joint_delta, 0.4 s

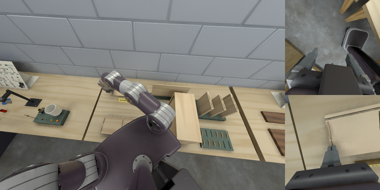R joints -17 77 9 53 -22 34 -107, 601 -74 823, 20 -16 -97, -63 -78 0, 2. L joints 81 7 38 116 0 19 -81, 104 463 986, 0 0 -100, 1 -100 0, 94. Torso joints 787. Base. Head -34 60. Camera -3 -36 1646, 41 -28 -87, -57 -82 0

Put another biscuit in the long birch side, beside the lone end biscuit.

R500548490460501502499498 L497501500499498501505500 B500500500
